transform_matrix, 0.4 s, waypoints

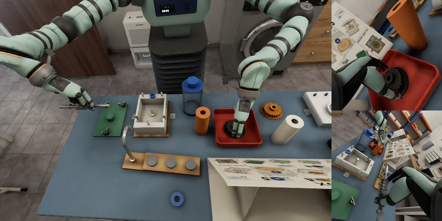R 617 -288 212, 0 0 -100, 36 93 0, 31, tips 13 10 105, 12 69 105, 5 38 53. L 599 199 33, 0 0 -100, -97 26 0, 69, tips 13 2 105, 17 -80 105, 3 -80 105. Base. Camera 940 7 601, -59 -9 -80, -2 99 -10
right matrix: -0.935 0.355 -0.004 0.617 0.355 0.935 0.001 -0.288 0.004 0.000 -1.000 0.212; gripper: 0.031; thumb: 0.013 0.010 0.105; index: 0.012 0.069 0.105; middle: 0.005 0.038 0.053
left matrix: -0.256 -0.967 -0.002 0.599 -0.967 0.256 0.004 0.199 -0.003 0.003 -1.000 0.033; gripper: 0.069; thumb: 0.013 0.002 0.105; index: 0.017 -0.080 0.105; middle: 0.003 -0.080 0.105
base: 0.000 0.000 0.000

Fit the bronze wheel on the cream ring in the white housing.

right matrix: -0.935 0.355 -0.003 0.617 0.355 0.935 0.002 -0.288 0.004 0.001 -1.000 0.213; gripper: 0.016; thumb: 0.013 0.021 0.104; index: 0.013 0.058 0.104
left matrix: -0.048 -0.999 0.001 0.594 -0.999 0.048 0.001 0.208 -0.001 -0.001 -1.000 0.145; gripper: 0.075; thumb: 0.013 0.005 0.105; index: 0.017 -0.083 0.105; middle: 0.003 -0.083 0.105
